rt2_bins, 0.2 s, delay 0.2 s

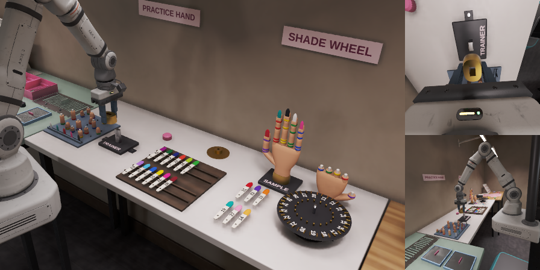R 483 177 906, 0 0 -100, -97 -23 0, 41. Base. Camera -130 -995 1558, 60 64 -49, 75 -67 4

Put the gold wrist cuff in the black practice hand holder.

0 130 120 122 128 128 128 183 128 128 128
